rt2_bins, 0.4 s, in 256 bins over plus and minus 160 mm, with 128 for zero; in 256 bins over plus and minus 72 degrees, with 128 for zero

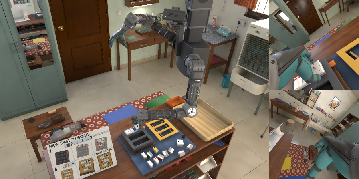R 587 39 689, 0 0 -100, 100 0 0, 96, tips 15 -12 123, 21 106 124, 4 106 125, -13 107 122. L 469 303 94, -1 4 -100, -42 91 4, 26, tips 16 -18 124, 16 -72 125, 7 -45 63, -10 -43 56. Base. Camera 648 1582 1380, -10 -81 -58, -99 12 0

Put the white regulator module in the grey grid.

0 128 128 128 128 128 128 0 128 128 128 128 128 128 128 128 128 128 128 128 128 129 126 128 128 128 227 128 120 125 129 135 124 128 128 128 128 128 128 128 128 128
